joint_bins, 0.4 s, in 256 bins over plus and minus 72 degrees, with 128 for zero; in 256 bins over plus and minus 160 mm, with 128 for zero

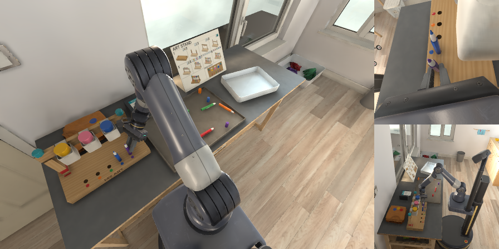R joints -3 58 86 -136 -61 40, 472 158 83, -25 59 -76, 92 39 0, 16. Torso joints 527. Base. Camera 5 115 784, 51 -31 -80, -52 -86 0

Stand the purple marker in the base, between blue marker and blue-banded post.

128 130 127 129 129 127 18 128 128 128 128
